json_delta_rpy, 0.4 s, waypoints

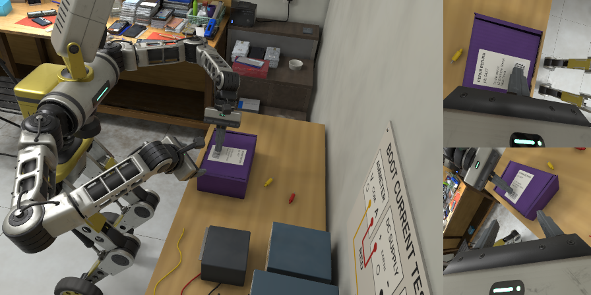R 430 -141 170, 22 74 -63, 73 -56 -39, 80. L 478 7 102, -1 -47 -88, -100 3 0, 0. Base. Camera 620 -899 878, -11 76 -65, 98 19 5

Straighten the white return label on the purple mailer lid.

{"right": {"position": {"x": -4.5, "y": -17.3, "z": 10.5}, "rotation": {"roll": -9.6, "pitch": -11.4, "yaw": 8.2}}, "left": {"position": {"x": -4.3, "y": 0.3, "z": -13.2}, "rotation": {"roll": 0.0, "pitch": 0.2, "yaw": 0.0}}, "base": {"forward": 0.2, "left": 0.0, "turn_left": 0.0}}
